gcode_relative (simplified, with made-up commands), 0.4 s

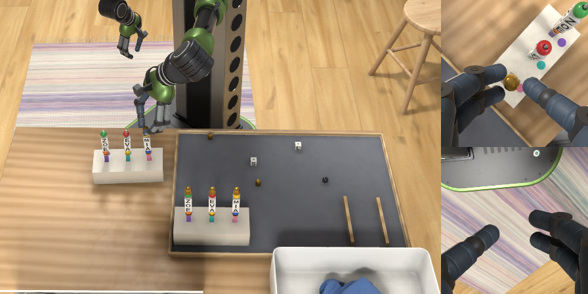R 73 -199 641, 0 -1 -100, 100 0 0, 27, tips 0 -23 145, 12 22 147, -12 22 147. L 561 359 985, 41 -7 -91, -17 -99 0, 15, tips 0 17 145, 12 -16 146, -12 -16 146. Base. Camera 1330 1181 2102, -54 -42 -73, -63 78 2

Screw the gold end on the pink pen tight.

T1 G91 G1 X0.0 Y0.0 Z0.0 A0.0 B0.0 C0.0 S27.2
T2 G91 G1 X1.3 Y-0.6 Z0.3 A0.3 B0.0 C16.0 S16.3
